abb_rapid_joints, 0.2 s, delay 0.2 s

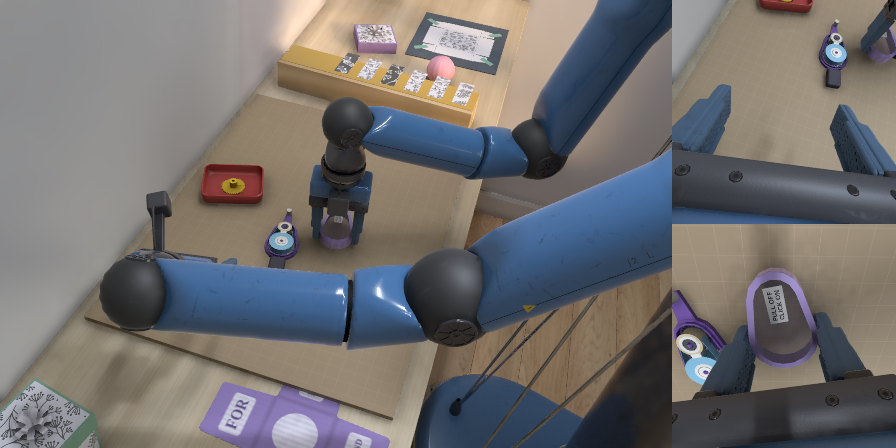R joints -13 8 99 0 -108 -75, 474 -127 856, 0 0 -100, -100 5 0, 56. L joints 2 43 49 50 -95 88, 665 69 959, -3 -77 -64, -100 4 0, 94. Torso joints 708. Base. Camera 478 656 1629, 0 -72 -69, -99 -7 7
T_ROB_R: MoveAbsJ [-12.8,8.4,99.2,-0.1,-107.7,-74.5], vmax, fine, tool0;
T_ROB_R: g_MoveTo 56.2;
T_ROB_L: MoveAbsJ [2.4,42.6,49.0,50.1,-94.5,88.4], vmax, fine, tool0;
T_ROB_L: g_MoveTo 94.0;
Set_torso [708.4];
Set_base [0.0,0.0,0.0];

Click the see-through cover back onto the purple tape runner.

T_ROB_R: MoveAbsJ [-13.1,16.4,92.7,-0.1,-109.4,-74.2], vmax, fine, tool0;
T_ROB_R: g_MoveTo 46.2;
T_ROB_L: MoveAbsJ [2.4,42.8,48.7,50.1,-94.4,88.3], vmax, fine, tool0;
Set_base [0.1,-0.2,0.0];
